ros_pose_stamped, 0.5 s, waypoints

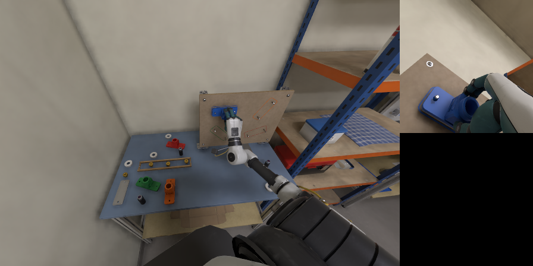R 499 -455 1146, 91 -41 1, -1 1 100, 39, tips 16 19 124, 24 73 125, 7 73 125, -10 43 56, -22 42 51. Base. Head -30 42. Camera 63 -47 1544, 64 -37 -67, -50 -87 0
pose: {position: {x: 0.4995, y: -0.4553, z: 1.1455}, orientation: {x: 0.591, y: 0.384, z: 0.384, w: 0.597}}
gripper: {position: 0.0386}
thumb: {thumb_x: 0.0156, thumb_y: 0.0192, thumb_z: 0.1242}
index: {index_x: 0.0242, index_y: 0.0728, index_z: 0.1253}
middle: {middle_x: 0.0066, middle_y: 0.0729, middle_z: 0.1251}
ring: {ring_x: -0.0100, ring_y: 0.0432, ring_z: 0.0556}
little: {little_x: -0.0220, little_y: 0.0418, little_z: 0.0506}
base: {forward: 0.0000, left: 0.0000, turn_left: 0.000}
head: {pan: -0.521, tilt: 0.732}

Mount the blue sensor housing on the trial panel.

pose: {position: {x: 0.4999, y: -0.4556, z: 1.1455}, orientation: {x: 0.589, y: 0.385, z: 0.382, w: 0.599}}
gripper: {position: 0.0654}
thumb: {thumb_x: 0.0147, thumb_y: 0.0064, thumb_z: 0.1242}
index: {index_x: 0.0242, index_y: 0.0859, index_z: 0.1253}
middle: {middle_x: 0.0064, middle_y: 0.0859, middle_z: 0.1252}
ring: {ring_x: -0.0100, ring_y: 0.0413, ring_z: 0.0616}
little: {little_x: -0.0210, little_y: 0.0398, little_z: 0.0556}
base: {forward: -0.0001, left: 0.0000, turn_left: -0.001}
